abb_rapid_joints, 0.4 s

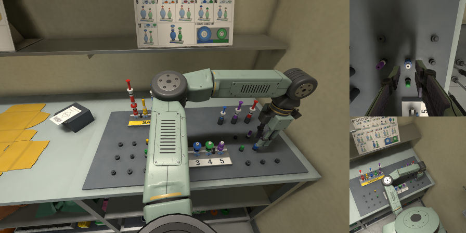R joints -11 106 87 98 74 91 -4, 620 -327 82, 0 1 -100, -99 -11 0, 30. Torso joints 560. Base. Camera 239 3 536, 74 3 -67, 4 -100 0
MoveAbsJ [-10.6,105.6,87.4,98.2,74.2,90.8,-4.2], vmax, fine, tool0;
g_MoveTo 29.5;
Set_torso [559.8];
Set_base [0.0,0.0,0.0];

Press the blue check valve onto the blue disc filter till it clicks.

MoveAbsJ [-10.8,105.2,87.8,98.5,74.8,90.1,-4.2], vmax, fine, tool0;
Set_base [-0.1,0.0,0.0];
